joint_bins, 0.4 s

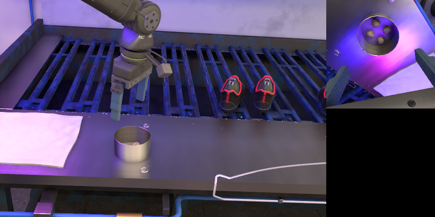R joints 45 33 88 6 61 -111, 409 -356 134, 5 9 -99, -89 45 0, 110. Camera -417 -396 567, 88 -5 -47, -2 -100 6

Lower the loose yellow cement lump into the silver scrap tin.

done
